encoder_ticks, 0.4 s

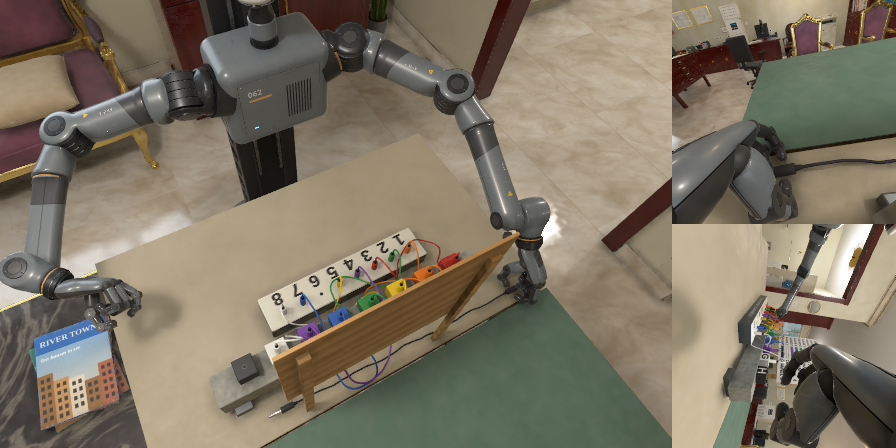R joints -33 76 20 83 -12 65 19, 478 -523 1000, 89 15 -42, -2 96 30, 12, tips 17 26 107, 26 66 109, 6 44 75, -13 40 67. L joints 72 55 -88 54 106 -32 33, 770 339 838, 3 -42 -91, -96 -26 9, 13, tips 17 -26 107, 26 -67 108, 6 -44 75, -13 -40 67. Torso joints 597. Base. Camera 931 -297 1896, -44 26 -86, 47 88 3
1673,2908,2270,2989,1907,2792,2267,12,17,26,107,26,66,109,6,44,75,-13,40,67,2872,2672,1052,2666,3253,1683,2424,13,17,-26,107,26,-67,108,6,-44,75,-13,-40,67,597,0,0,2048

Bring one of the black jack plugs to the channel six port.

1675,2908,2268,2988,1907,2791,2267,13,18,26,108,26,66,109,6,44,75,-13,40,67,2868,2667,1054,2660,3254,1684,2420,11,18,-28,108,26,-65,109,6,-44,75,-13,-40,67,597,0,0,2048
